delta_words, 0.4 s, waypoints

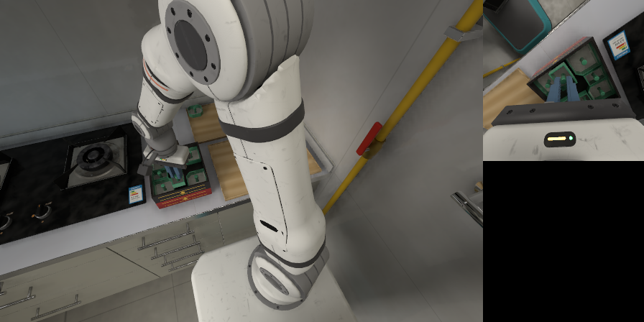R -203 560 369, 0 100 0, -98 -1 19, 11. Base. Camera 688, 0 80 60, 100 0 0

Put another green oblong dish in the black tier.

R down 3 away 1 tipaway 0 close 4 B500500500
